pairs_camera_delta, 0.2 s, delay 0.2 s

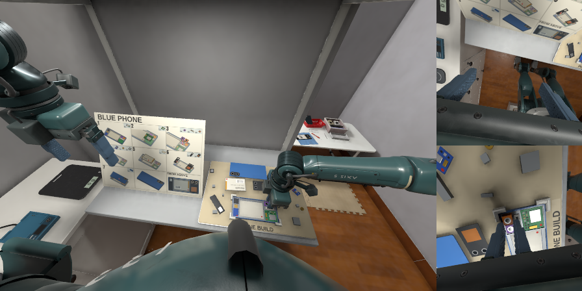R 188 204 526, 0 73 68, -13 68 -72, 15. L -289 26 319, 1 73 68, 99 8 -9, 110. Base. Camera 542, 0 -73 -68

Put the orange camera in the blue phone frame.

R: position x=+0 y=+3 z=+3 grip=-2 | L: position x=+0 y=+0 z=+0
